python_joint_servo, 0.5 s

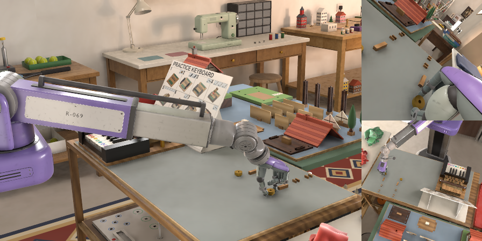R joints 25 78 184 25 -48 -43, 746 -252 28, 0 0 -100, 99 11 0, 8, tips 15 29 122, 16 67 123, 6 36 87, -9 31 78, -18 32 70. Torso joints 687. Base. Camera -86 -1384 714, 41 86 -31, 90 -44 -4
arm.servo_j([0.445, 1.361, 0.184, 0.440, -0.839, -0.758])
arm.gripper.move(0.008)
arm.move_thumb(0.015, 0.029, 0.122)
arm.move_index(0.016, 0.067, 0.123)
arm.move_middle(0.006, 0.036, 0.087)
arm.move_ring(-0.009, 0.031, 0.078)
arm.move_little(-0.018, 0.032, 0.070)
torso.move(0.687)
base.move(0.000, 0.000, 0.000)

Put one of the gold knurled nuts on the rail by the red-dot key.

arm.servo_j([0.444, 1.377, 0.181, 0.434, -0.853, -0.748])
arm.gripper.move(0.000)
arm.move_thumb(0.017, 0.044, 0.117)
arm.move_index(0.018, 0.052, 0.120)
arm.move_middle(0.007, 0.032, 0.079)
arm.move_ring(-0.008, 0.030, 0.072)
arm.move_little(-0.015, 0.031, 0.062)
